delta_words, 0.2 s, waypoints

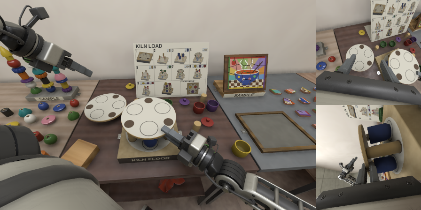R 24 345 248, -77 -3 64, -2 100 3, 9. L -259 196 386, 31 77 56, 87 0 -49, 71. Base. Head 32 43. Camera 471, 0 68 74, 100 0 0

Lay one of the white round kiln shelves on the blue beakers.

R right 0 tipleft 1 close 9 L right 0 B500500500 E500499
